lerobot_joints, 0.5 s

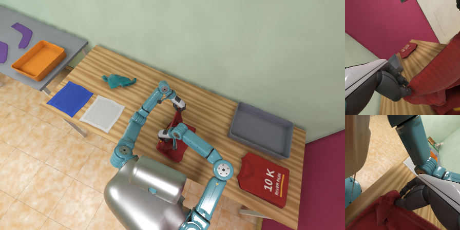R joints 114 -7 -94 88 113 -59 -17, 333 164 232, 5 -16 -99, -30 94 -17, 0, tips 16 42 124, 21 59 124, 2 52 126. L joints 62 30 -12 81 79 -101 -45, 558 239 233, 5 -17 -98, -31 94 -18, 1, tips 16 -30 124, 21 -47 125, 3 -46 125. Torso joints 282. Base. Camera 57 -37 1296, 37 24 -90, 68 -73 8
{"right_j1.pos": 114.1, "right_j2.pos": -6.7, "right_j3.pos": -93.9, "right_j4.pos": 88.0, "right_j5.pos": 113.5, "right_j6.pos": -58.7, "right_j7.pos": -16.8, "right_grip.pos": 0, "right_thumb_x.pos": 16.1, "right_thumb_y.pos": 41.5, "right_thumb_z.pos": 124.4, "right_index_x.pos": 20.7, "right_index_y.pos": 59.2, "right_index_z.pos": 123.9, "right_middle_x.pos": 2.2, "right_middle_y.pos": 52.5, "right_middle_z.pos": 125.9, "left_j1.pos": 61.9, "left_j2.pos": 30.4, "left_j3.pos": -12.0, "left_j4.pos": 81.3, "left_j5.pos": 79.3, "left_j6.pos": -100.9, "left_j7.pos": -44.9, "left_grip.pos": 1, "left_thumb_x.pos": 15.8, "left_thumb_y.pos": -30.5, "left_thumb_z.pos": 124.4, "left_index_x.pos": 21.2, "left_index_y.pos": -47.2, "left_index_z.pos": 124.6, "left_middle_x.pos": 3.4, "left_middle_y.pos": -45.8, "left_middle_z.pos": 125.2, "t1.pos": 282.3, "forward.pos": 0.0, "left.pos": 0.0, "turn_left.pos": 0.0}

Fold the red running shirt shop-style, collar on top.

{"right_j1.pos": 114.0, "right_j2.pos": -6.9, "right_j3.pos": -94.0, "right_j4.pos": 87.6, "right_j5.pos": 113.5, "right_j6.pos": -58.8, "right_j7.pos": -16.9, "right_grip.pos": 0, "right_thumb_x.pos": 18.9, "right_thumb_y.pos": 68.9, "right_thumb_z.pos": 111.1, "right_index_x.pos": 20.2, "right_index_y.pos": 45.7, "right_index_z.pos": 118.8, "right_middle_x.pos": 4.6, "right_middle_y.pos": 41.1, "right_middle_z.pos": 120.1, "left_j1.pos": 61.9, "left_j2.pos": 30.4, "left_j3.pos": -12.0, "left_j4.pos": 81.2, "left_j5.pos": 79.3, "left_j6.pos": -100.9, "left_j7.pos": -45.1, "left_grip.pos": 0, "left_thumb_x.pos": 18.6, "left_thumb_y.pos": -60.6, "left_thumb_z.pos": 112.4, "left_index_x.pos": 18.3, "left_index_y.pos": -28.9, "left_index_z.pos": 115.1, "left_middle_x.pos": 5.1, "left_middle_y.pos": -37.5, "left_middle_z.pos": 119.5, "t1.pos": 282.3, "forward.pos": -11.1, "left.pos": 34.9, "turn_left.pos": 0.0}
